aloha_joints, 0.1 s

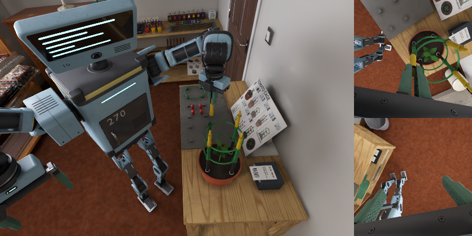R joints -6 135 29 94 134 -94 23, 375 -376 558, 3 0 -100, 0 -100 0, 110. L joints 122 48 -90 103 -68 104 -32, 401 245 464, 0 0 -100, 100 1 0, 7. Torso joints 521. Base. Camera 730 -242 973, -53 45 -72, 71 70 -9
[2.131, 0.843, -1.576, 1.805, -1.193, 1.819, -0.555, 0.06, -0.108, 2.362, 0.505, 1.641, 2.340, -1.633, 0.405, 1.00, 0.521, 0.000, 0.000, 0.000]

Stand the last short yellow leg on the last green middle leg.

[2.106, 0.823, -1.581, 1.804, -1.215, 1.790, -0.544, 0.00, -0.105, 2.361, 0.505, 1.644, 2.341, -1.634, 0.407, 1.00, 0.521, 0.000, 0.000, 0.000]
